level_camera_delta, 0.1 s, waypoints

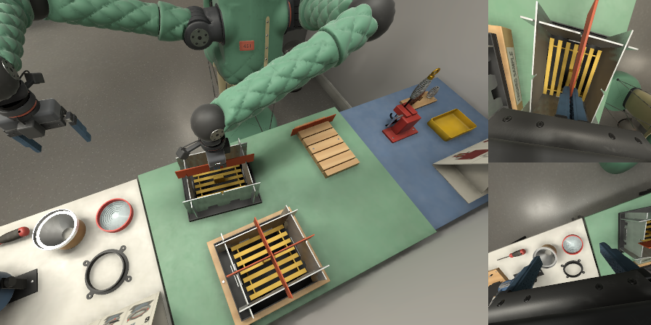R -459 512 341, 0 100 0, 96 0 29, 110. L -73 649 352, 0 100 0, -27 0 96, 3. Camera 810, 2 87 49, 100 -2 0

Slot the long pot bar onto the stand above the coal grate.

R500500500500500500500 L500517500500499500497
